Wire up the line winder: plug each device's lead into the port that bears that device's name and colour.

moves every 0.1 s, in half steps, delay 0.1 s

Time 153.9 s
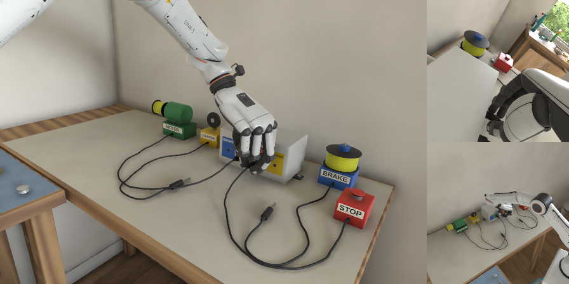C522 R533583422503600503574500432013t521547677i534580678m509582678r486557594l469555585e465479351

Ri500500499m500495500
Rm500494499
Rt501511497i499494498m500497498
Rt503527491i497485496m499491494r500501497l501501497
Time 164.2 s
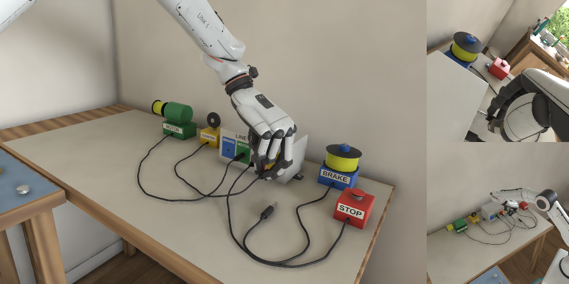C522 R540582412499600499577500436006t520550677i535577678m508578678r486561580l469559572e468474346

hold
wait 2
R498498499
hold
hold
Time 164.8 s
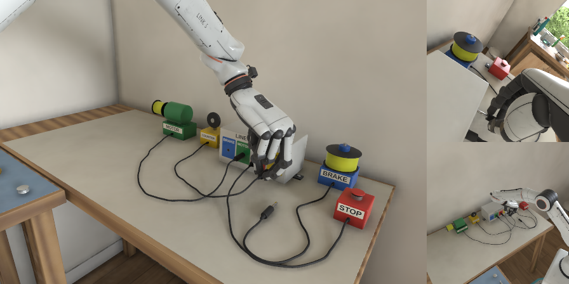C522 R540582412499600500577500436006t520550677i535577678m508578678r486561580l469559572e468474346

hold
R500498500
R503498503501502498500
R507498506
R507498506
R507496506
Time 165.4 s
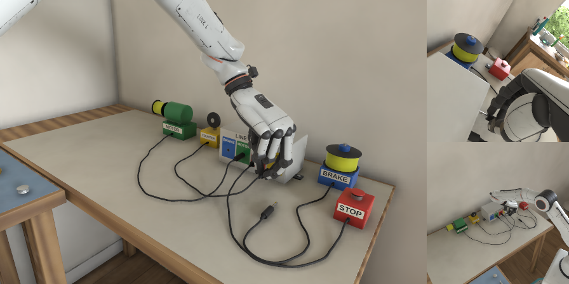C522 R541582413500600500576500435006t520550677i535577678m508578678r486561580l469559572e468475347

R507496506
R505498506
R505500506
R507500506
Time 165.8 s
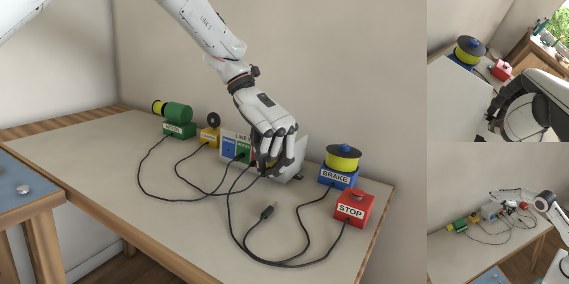C522 R542582415500600500576500435006t519550677i535577678m508579678r486561580l469559572e469477348

R507498506
R505498506
R505500506
R506498508
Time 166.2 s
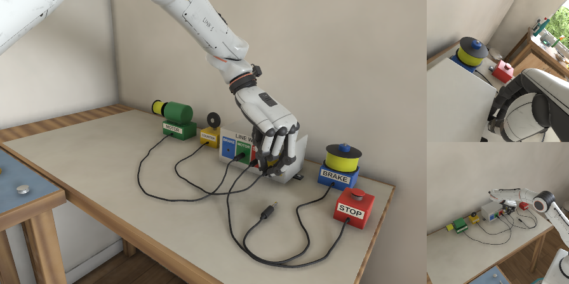C522 R543582416500600500576500435006t519550677i535577678m508579678r486561580l469559572e470479349

R508498509
R507500506
R503498503
hold
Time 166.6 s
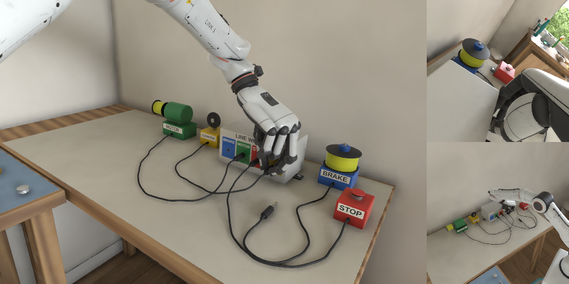C522 R544582417500600499576500435006t519550677i535577678m507579678r486561580l469559572e470480350

hold
R500498500t504521494i497491497m500491496
R497498495t501500500i500499500m500499500
R494502492502502499500t500499500i500501500m500501500
R489506486505506497500t499499500i500502500m500502500
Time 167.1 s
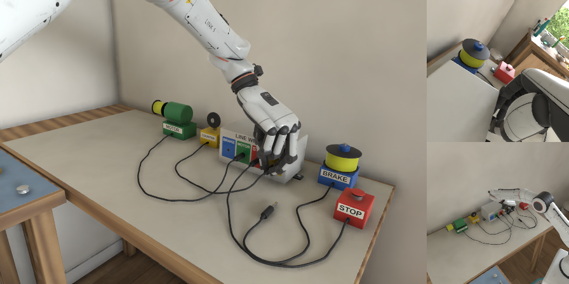C522 R544582417500600500576500435008t519549678i535577679m508579679r486561580l469559572e470480349

R486508483t499499499i500502499m500502499
R488508486502504499500t499499499i500502499m500502499
R494502492t501495499i500509500m500507500r500497504l500500503
Rt502497499i500510500m501506500r500498504l500498505
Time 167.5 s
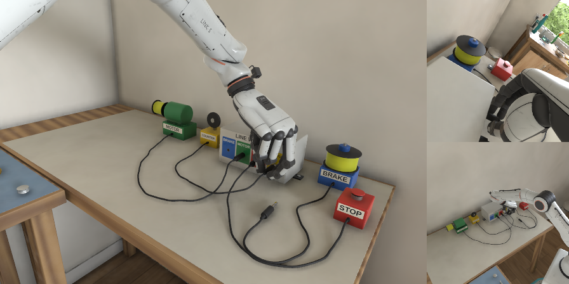C522 R542583415502600502574500433013t519546677i535580678m508581678r486561580l469559572e469477348

Rt502499500i499506500r500497509l501497508
Rt501502500i499500500l501498507
Rt501504500i499497500m501497500r500499508l501499507
Rt501507500i499495500m500495500
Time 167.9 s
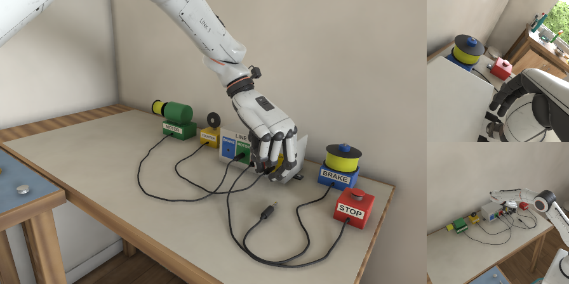C522 R542583415502600503574500432022t521544677i534588678m509587678r486557589l469556580e469477348

Ri500495500m500495500r500500503
Rt500500499i500495500m500495500
Rt500499499i500495500m500495500
Ri500495500m500495500
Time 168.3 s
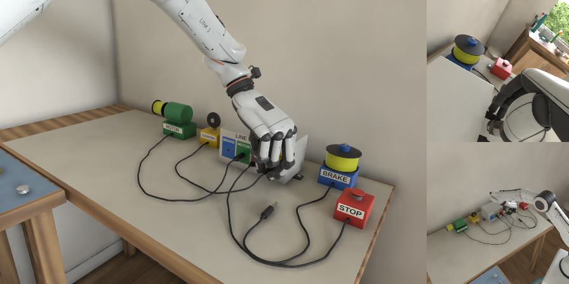C522 R542583415502600503574500432013t521548677i534582678m509582678r486557593l470556585e469477348

Ri500495500m500495500
Ri500499500m500499500
Rt502517495i498493497m499494496r500500498l500500498
Rt503533488i497486493m499487492r500500496l501500496
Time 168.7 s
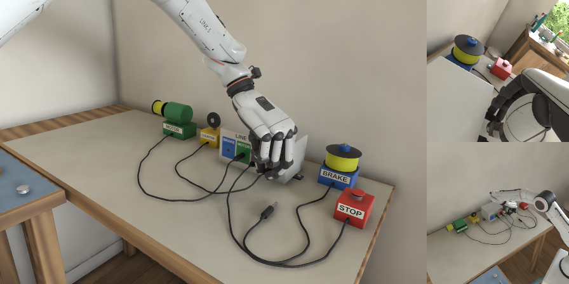C522 R542583415502600503574500432011t521546677i534578679m509577678r486557593l470556585e469477348

Rt505543482i495479491m498481489r500500496l501501496
R503498503r500500496l501501496
R506498508m500481490r500500496l501501496
R509500511501500498500r500501496
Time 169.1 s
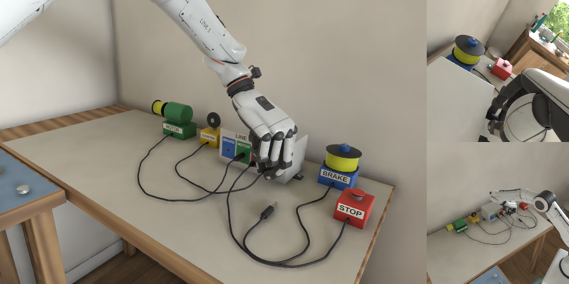C522 R542583415502600503574500432006t519549676i532577678m503576677r486557589l470556580e469477348

R512498514i497479491r500501496l500501497
R515496519t508541482m503480489r500501496l500501497
R515498519
R512498514r499501497l500501497
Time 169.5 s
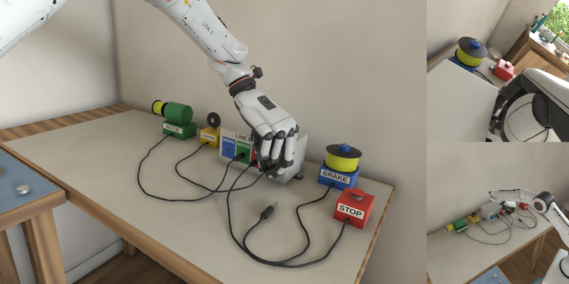C522 R544584417502600502573500432006t518550676i533577678m503576677r486558583l470558576e470480350

R511498512
R511498512m506481490r499502498l500501498
hold
hold
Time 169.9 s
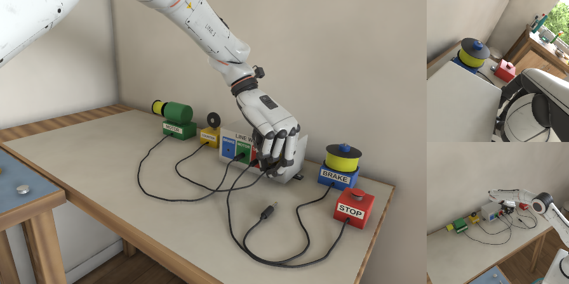C522 R545584418502600502573500432006t516550675i533577678m502577678r486559580l469559573e471482351

R505496504t510541483m502479489r500502499
R501496498
R497498495
R496498493
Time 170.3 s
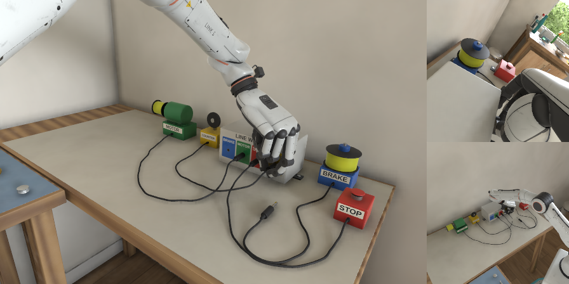C522 R545583418502600503573500432006t516550675i533577678m501576678r486561579l469559572e470481350

hold
R497498495
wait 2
R499498498t508538484i496481492m506482490r500499501l500500501
R499498498500500500500t506522493i498493496m506492494r500499502l500500504
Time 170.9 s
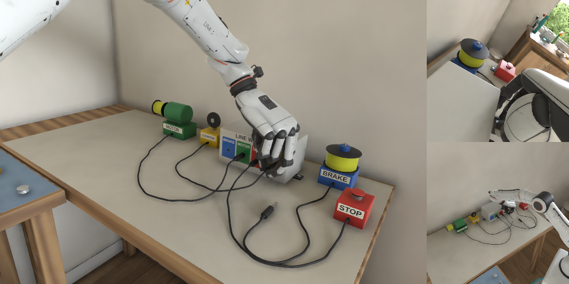C522 R545583418503600503574500433006t517550676i534577678m501576678r486561579l469559572e470480349

R500496500t504502500i500507500m504506499r500498507l501497509
R502494501t503494501i501511500m501512500r500498508l501497510
Rt503493501i500510500m501512500
Rt502493501i499506500m501508501r500500503l501499504
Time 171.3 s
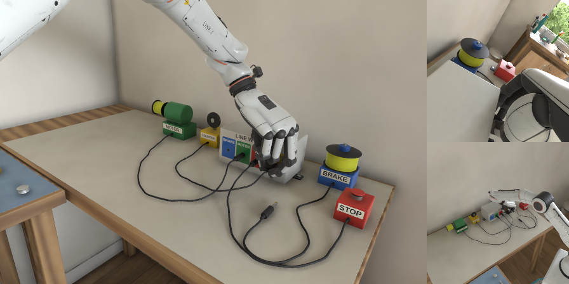C522 R544583418503600503574500433014t520548676i534584678m508583677r486559587l469556581e470480349

Rt500498500i499501500m500502500r500500503
Rm500499500r500500503
R497496497t500503500i500498500m500497500r500498504
R491482487t500505499m500499499r500499502
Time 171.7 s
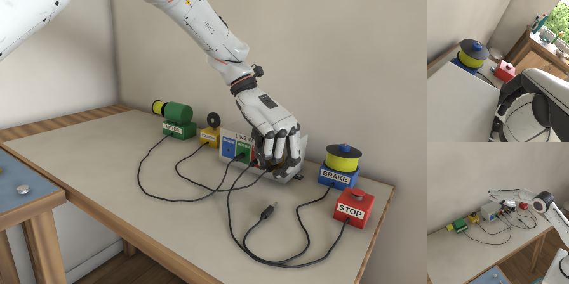C522 R545583418503600503574500433025t522543677i534589678m509590678r486558591l470555585e470480349

R486468471t501513497i499495499m500496498r500500498l500501497
R482468449500498500500t500502500i500499500m500499500r500500501l501500500
R480478427498494501500t500507498i499496499m500496499r500500498l501500498
R483492411498492501500t499494502i500502501m500501502r500500502l500500502
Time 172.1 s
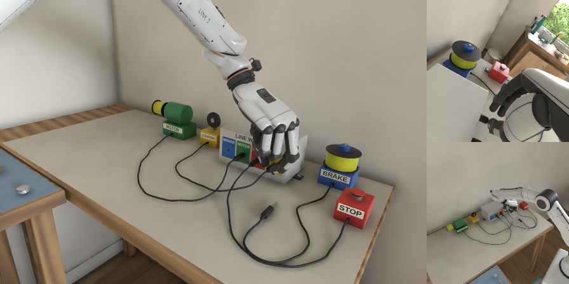C522 R542578412503600503574500433013t522552675i533586677m509586676r486557592l470556583e468472344

R484506406498492501500m500501501l500500501
R488522415497494503500i501502501
R490530430495494503500
R493532454496494501500t500499500
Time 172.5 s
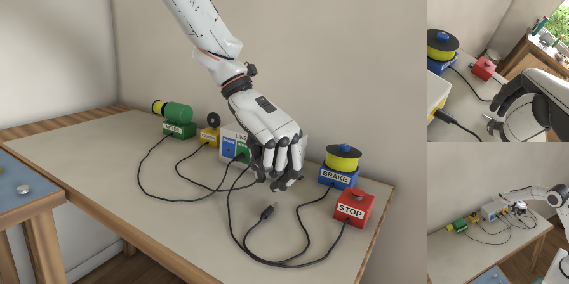C522 R538579393501600502578500438019t521547677i533587678m509587678r486557594l470556585e464460332

R496530472498494501500
R498518487498496501500
R497504495
hold
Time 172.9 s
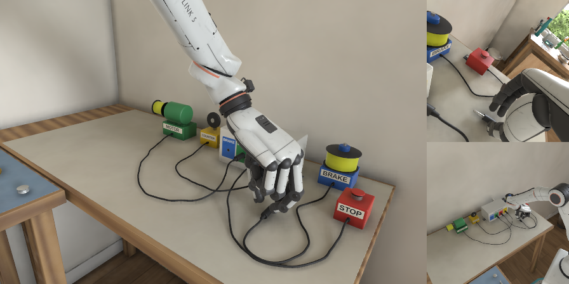C522 R538586386500600501581500441020t521546677i534587678m509587678r486557594l470556585e464459330

R499498498
hold
hold
R501508498
R501516498
